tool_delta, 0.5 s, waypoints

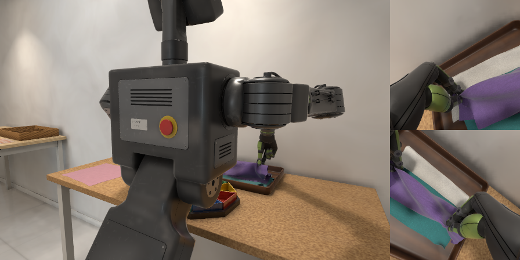R 291 292 1000, -28 91 -30, 47 40 78, 0, tips 14 42 125, 23 47 125, 7 51 128, -10 43 56, -22 42 51. L 164 323 1134, 14 99 -8, -53 1 -85, 0, tips 14 -38 125, 24 -48 125, 6 -49 126, -10 -43 56, -22 -42 51. Base. Camera 386, 0 14 99, 100 -1 0

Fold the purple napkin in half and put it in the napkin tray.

R498498501500500500500t506541479i494482491m497478486r499500500l500500500 L499500497499500500500t506461479i493518491m498518489r500500500l500500500 B500500500
